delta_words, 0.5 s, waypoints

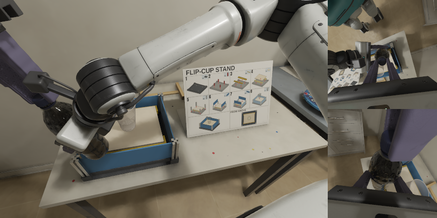R -226 315 235, -58 78 26, 24 -14 96, 68. L -230 166 218, 14 98 11, -99 14 5, 30. Base. Head -23 43. Camera 1349, 0 68 73, 100 0 0

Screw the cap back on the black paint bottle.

R up 1 tipaway 0 close 6 L up 1 near 1 tipnear 7 ccw 50 tipright 6 close 28 B500500500
